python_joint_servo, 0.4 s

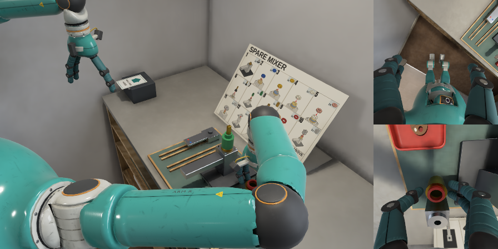R joints 97 106 -76 105 102 -79 -35, 453 -456 57, 0 0 -100, 55 84 0, 49, tips 0 -34 146, 12 32 147, -12 32 147. L joints 150 55 -84 96 -55 97 -15, 436 49 281, 0 0 -100, 0 -100 0, 126, tips 0 75 145, 12 -74 147, -12 -74 147. Torso joints 369. Base. Camera -107 -548 714, 69 37 -62, 45 -89 -3
right.servo_j([1.698, 1.849, -1.323, 1.830, 1.789, -1.377, -0.605])
right.gripper.move(0.049)
right.move_thumb(0.000, -0.034, 0.146)
right.move_index(0.012, 0.032, 0.147)
right.move_middle(-0.012, 0.032, 0.147)
left.servo_j([2.618, 0.954, -1.474, 1.680, -0.960, 1.684, -0.262])
left.gripper.move(0.126)
left.move_thumb(0.000, 0.075, 0.145)
left.move_index(0.012, -0.074, 0.147)
left.move_middle(-0.012, -0.074, 0.147)
torso.move(0.369)
base.move(0.000, 0.000, 0.000)

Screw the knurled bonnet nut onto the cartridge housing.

right.servo_j([1.698, 1.848, -1.322, 1.828, 1.789, -1.379, -0.605])
right.gripper.move(0.036)
right.move_thumb(0.000, -0.026, 0.146)
right.move_index(0.012, 0.026, 0.147)
right.move_middle(-0.012, 0.024, 0.147)
